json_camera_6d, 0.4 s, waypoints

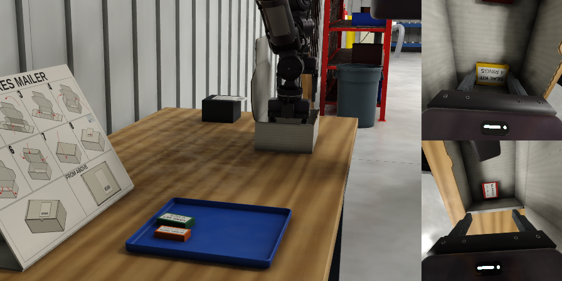R 261 -133 1776, -1 97 24, -96 -7 26, 92. L 214 5 1615, 0 97 23, 97 6 -24, 68. Base. Camera 400, 0 -97 -23
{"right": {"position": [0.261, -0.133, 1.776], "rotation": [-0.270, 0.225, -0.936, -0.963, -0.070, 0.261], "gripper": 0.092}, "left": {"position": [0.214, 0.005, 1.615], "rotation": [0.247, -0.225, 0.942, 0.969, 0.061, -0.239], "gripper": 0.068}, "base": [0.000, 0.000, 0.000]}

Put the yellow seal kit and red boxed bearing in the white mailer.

{"right": {"position": [0.260, -0.133, 1.777], "rotation": [-0.270, 0.226, -0.936, -0.963, -0.070, 0.261], "gripper": 0.092}, "left": {"position": [0.213, 0.006, 1.616], "rotation": [0.246, -0.226, 0.942, 0.969, 0.063, -0.238], "gripper": 0.090}, "base": [0.000, 0.000, 0.000]}
